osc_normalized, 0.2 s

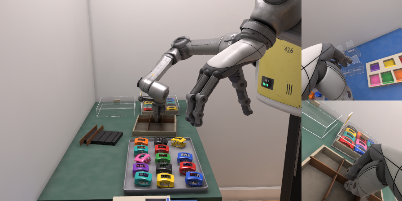R 373 -541 29, -4 -17 -98, -42 -89 17, 0, tips 17 44 134, 26 57 135, 7 57 135, -11 46 61. L 567 317 365, 0 0 -100, -100 0 0, 104, tips 9 10 133, 25 -112 135, 7 -113 135, -11 -113 131. Base. Camera 887 803 566, -32 -90 -29, -94 34 -2

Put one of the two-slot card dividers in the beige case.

[0.000, 0.001, -0.014, 0.000, 0.000, 0.000, 1.00, 0.000, 0.000, 0.000, 0.000, 0.000, 0.000, 0.000, 0.000, 0.000, 0.000, 0.000, 0.000, 0.000, 0.000, 0.000, 0.000, 0.000, 0.000, -1.00, 0.000, 0.000, 0.000, 0.000, 0.000, 0.000, 0.000, 0.000, 0.000, 0.000, 0.000, 0.000, 0.000, 0.000, 0.000]
